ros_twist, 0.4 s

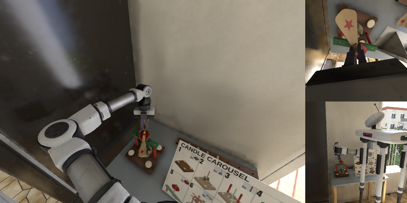R 640 215 990, -24 -8 -97, 30 -96 1, 11. Base. Camera 253 29 1484, 77 27 -58, 33 -94 0

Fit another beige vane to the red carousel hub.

twist: {linear: {x: 0.000, y: -0.001, z: -0.019}, angular: {x: 0.00, y: 0.00, z: 0.00}}
gripper: {position: 0.000}
cmd_vel: {linear: {x: 0.000, y: 0.000}, angular: {z: 0.000}}
